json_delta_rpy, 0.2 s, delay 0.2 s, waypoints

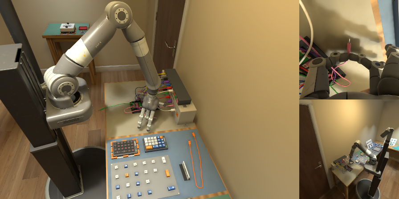R 506 -24 830, -5 -5 -100, -67 -74 7, 0, tips 0 -12 158, 30 109 168, 0 8 160, -30 110 168. Base. Camera 150 -727 1716, 33 66 -68, 92 -39 7

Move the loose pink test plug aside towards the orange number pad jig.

{"arm": {"position": {"x": -57.7, "y": -8.3, "z": -10.0}, "rotation": {"roll": 0.7, "pitch": -0.6, "yaw": -21.4}, "thumb": {"thumb_x": 0.0, "thumb_y": 13.1, "thumb_z": -7.9}, "index": {"index_x": 0.0, "index_y": -2.7, "index_z": 2.3}, "middle": {"middle_x": 0.0, "middle_y": -20.0, "middle_z": -13.9}, "ring": {"ring_x": 0.0, "ring_y": -3.6, "ring_z": 2.6}}, "base": {"forward": -0.5, "left": 0.0, "turn_left": 0.0}}
